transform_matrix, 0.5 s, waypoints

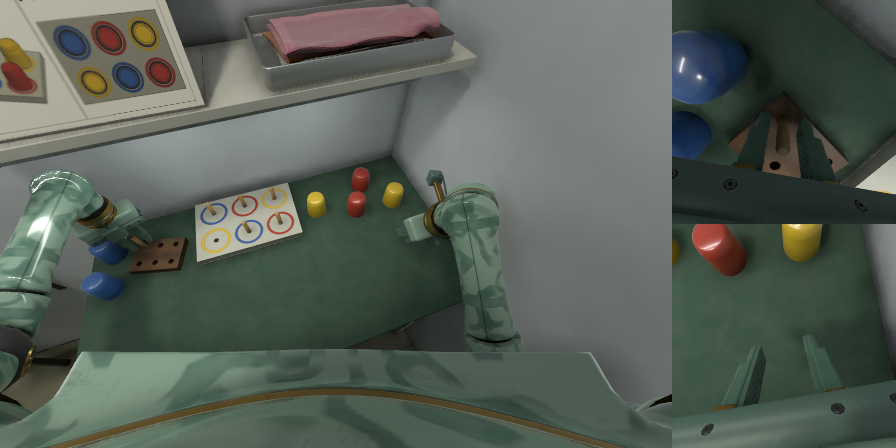R 420 -180 101, 39 15 -91, 35 -94 0, 40. L 415 513 43, 0 -1 -100, 64 -77 1, 28. Base. Head 0 58. Camera 120 0 605, 53 0 -85, 0 -100 0
right matrix: 0.852 0.349 0.390 0.420 0.317 -0.937 0.146 -0.180 0.417 -0.001 -0.909 0.101; gripper: 0.040
left matrix: 0.770 0.638 0.002 0.415 0.638 -0.770 -0.007 0.513 -0.003 0.006 -1.000 0.043; gripper: 0.028
base: 0.000 0.000 0.000
head: 0.001 1.012

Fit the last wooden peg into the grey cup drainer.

left matrix: 0.770 0.638 0.003 0.414 0.638 -0.770 -0.005 0.513 -0.001 0.006 -1.000 0.040; gripper: 0.000
